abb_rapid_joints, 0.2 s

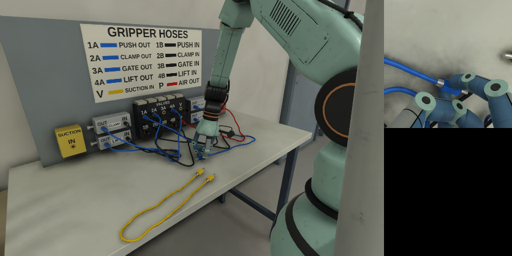R joints 14 39 110 30 30 -127, 433 -62 14, 1 23 -97, 8 97 23, 20, tips 0 28 102, 10 4 143, -14 3 145. Torso joints 281. Base. Camera -83 405 413, 72 -58 -37, -63 -78 -1
MoveAbsJ [14.4,38.8,110.1,30.0,30.2,-126.7], vmax, fine, tool0;
g_MoveTo 19.6;
Set_thumb [0.0,28.3,102.2];
Set_index [10.4,4.0,143.0];
Set_middle [-13.6,2.8,144.7];
Set_torso [281.5];
Set_base [0.0,0.0,0.0];

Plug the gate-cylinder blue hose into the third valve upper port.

MoveAbsJ [14.4,38.9,110.1,30.0,30.1,-126.7], vmax, fine, tool0;
g_MoveTo 4.3;
Set_thumb [0.0,27.3,99.7];
Set_index [-4.3,3.2,135.4];
Set_middle [-1.9,1.1,139.7];
Set_base [-0.1,0.0,0.0];
